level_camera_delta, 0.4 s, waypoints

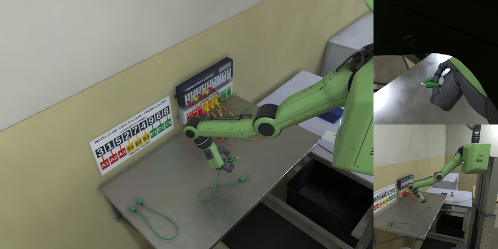R 100 946 867, 65 66 37, 0 49 -87, 1, tips 17 35 107, 23 57 108, 7 46 62, -10 43 56. Base. Camera 1030, -5 65 76, 100 8 0

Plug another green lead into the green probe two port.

R484476530531540511499t503512494i498489494m500500500r500500500 B500500500
